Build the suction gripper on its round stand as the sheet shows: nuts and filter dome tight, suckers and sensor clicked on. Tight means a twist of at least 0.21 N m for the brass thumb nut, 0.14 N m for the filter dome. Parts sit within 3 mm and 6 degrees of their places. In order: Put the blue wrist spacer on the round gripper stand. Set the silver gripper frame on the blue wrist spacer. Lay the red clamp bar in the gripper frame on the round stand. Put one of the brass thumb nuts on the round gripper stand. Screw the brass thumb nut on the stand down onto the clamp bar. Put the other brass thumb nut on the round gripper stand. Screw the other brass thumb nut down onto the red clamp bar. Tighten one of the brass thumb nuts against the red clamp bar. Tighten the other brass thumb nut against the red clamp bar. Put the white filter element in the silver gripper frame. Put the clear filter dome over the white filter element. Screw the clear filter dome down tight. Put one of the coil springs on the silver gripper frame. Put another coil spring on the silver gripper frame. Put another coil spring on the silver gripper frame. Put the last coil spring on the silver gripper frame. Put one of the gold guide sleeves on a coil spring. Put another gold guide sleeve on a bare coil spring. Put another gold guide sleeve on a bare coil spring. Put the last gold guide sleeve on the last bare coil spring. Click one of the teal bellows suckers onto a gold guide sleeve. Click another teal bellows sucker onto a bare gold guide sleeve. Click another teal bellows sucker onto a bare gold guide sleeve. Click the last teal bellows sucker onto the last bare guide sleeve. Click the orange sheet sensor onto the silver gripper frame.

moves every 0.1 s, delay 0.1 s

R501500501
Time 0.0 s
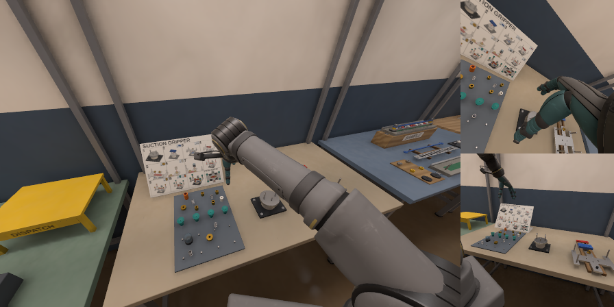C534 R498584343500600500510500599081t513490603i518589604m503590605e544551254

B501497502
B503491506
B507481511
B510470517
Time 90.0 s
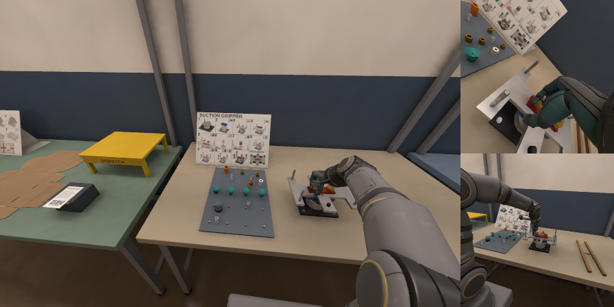C533 R580611357500600500507500600015t513517604i515551604m506536563e546550262

R516501512i498514502
R521501505i498515502
R523501498i497512501
R518500491
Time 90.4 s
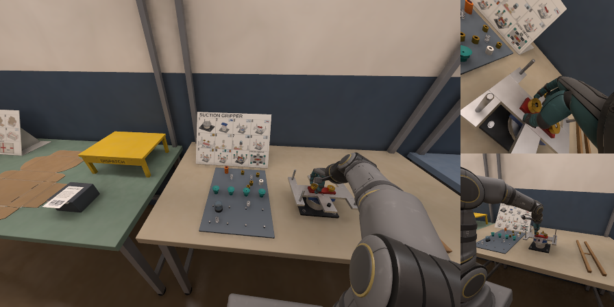C534 R584611360500600500507500600022t513517604i514566606m506536563e548550266

R511500487i498501499
R504500484i500496499
R497500484i500494499
R491500486i501493500
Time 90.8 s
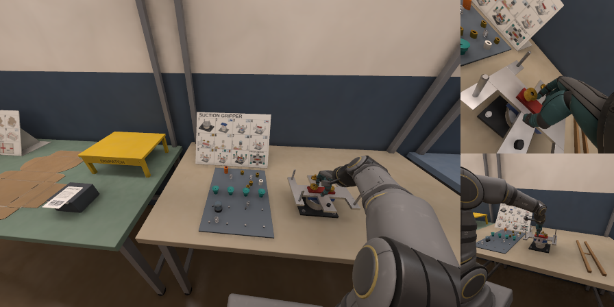C534 R587611357500600500507500600023t513517604i512568605m506536563e548550265

R485500490i502491500
R481500496i503490500
R477500503i503491499
R477501511i502495500
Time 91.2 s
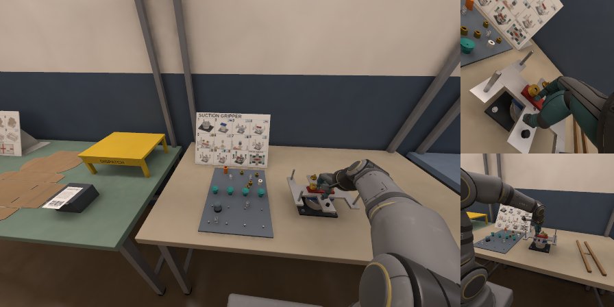C535 R585614349500600501510499599020t513517604i512562605m506536563e545552257

R486501517i501502501
R496502519i500504501
R503501519i500507501
R510501516i499510501
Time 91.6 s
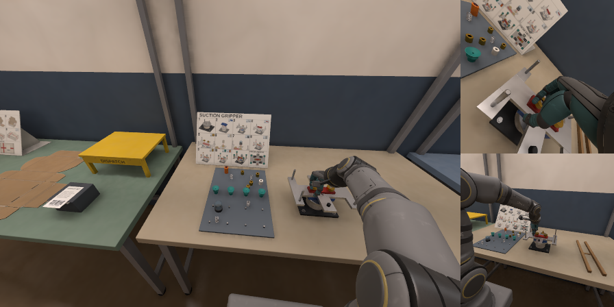C534 R580611357500600500507500600015t513517604i515552604m506536563e546550262

R517501512i498513502
R521500505i498514502
R523501498i497511501
R518500491
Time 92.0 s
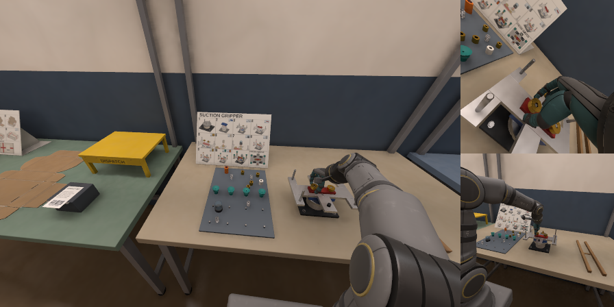C534 R583611360500600500507500600021t513517604i514565606m506536563e548550266

R511500487i498501500
R504500484i500496500
R497500483i500494499
R491500486i501493499
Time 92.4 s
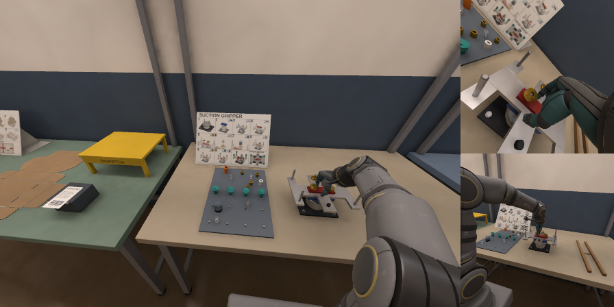C534 R587611357500600500507500600023t513517604i512568606m506536563e548550265

R485500490i502492499
R481500496i502491499
R477500504i502493500
R479500512
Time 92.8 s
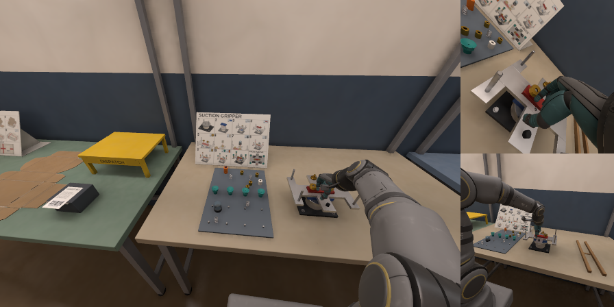C534 R583611353500600500508500600018t513517604i512557604m506536563e546550261

R487501517i501503501
R496502519i501506501
R503502519i500509502
R510501516i499511502
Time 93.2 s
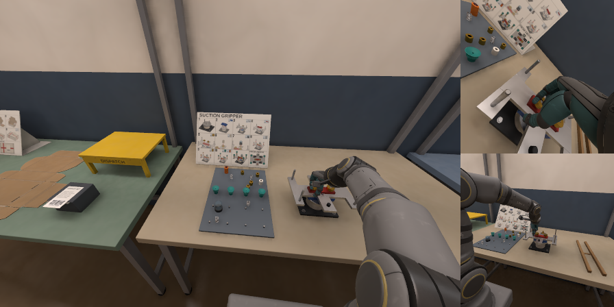C533 R580611357500600500507500600015t513517604i515552603m506536563e546550262

R516501513i499513502
R516501508i499513502
Ri498509501
hold
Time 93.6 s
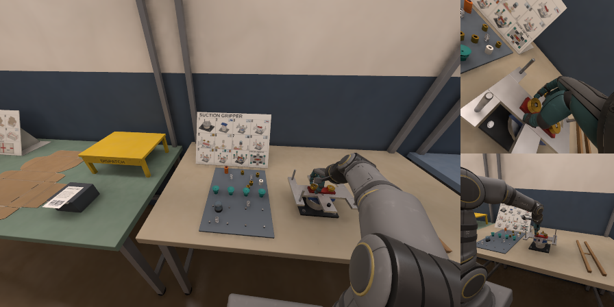C534 R584612360500600500507500600022t513517604i514566606m506536563e548550266

Ri498497499
Ri499494499
hold
hold
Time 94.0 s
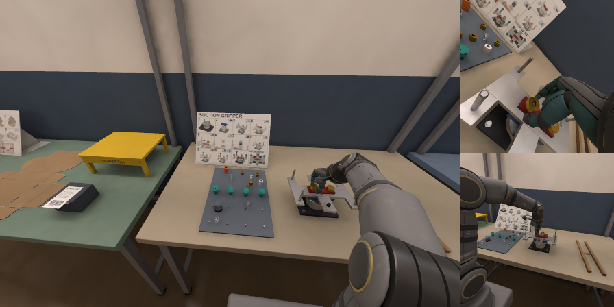C534 R584612361500600500507500600021t513517604i512564605m506536563e548550267

hold
Ri501497500
R499500500
hold
Ri500496500
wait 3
Ri501496499
R503500498i501495499
R508500496
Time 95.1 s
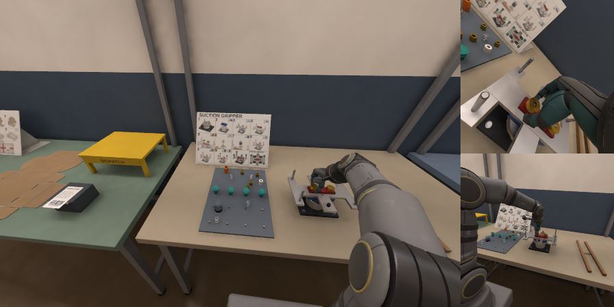C534 R583612361500600500507500600021t513517604i512563606m506536563e548550267

R512500492
R512500487
R508500483i500494499
R502500481i500492499
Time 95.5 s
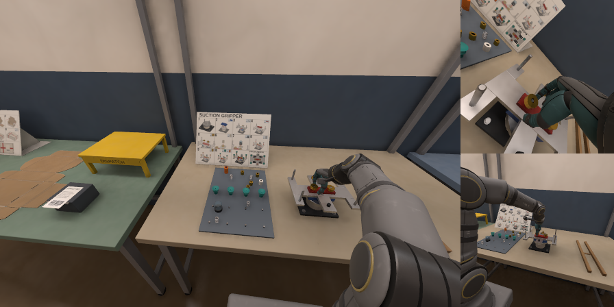C534 R586612359500600500507500600021t513517604i513565605m506536563e548550266

R494500483
R487500486i502490499
R482500493i502491499
R478499500i502494499
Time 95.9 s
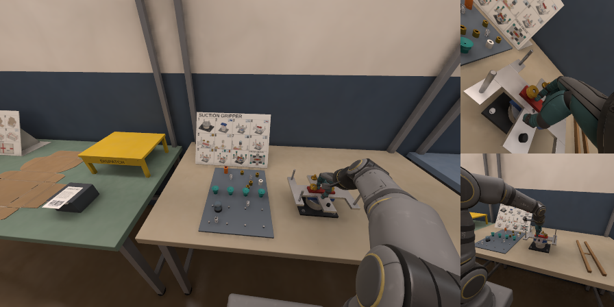C534 R586612354500600500508500600020t513517604i512562605m506536563e547550262

R481499508i501500500
R487500513i501503501
R494501517i500505501
R500501518i500507501
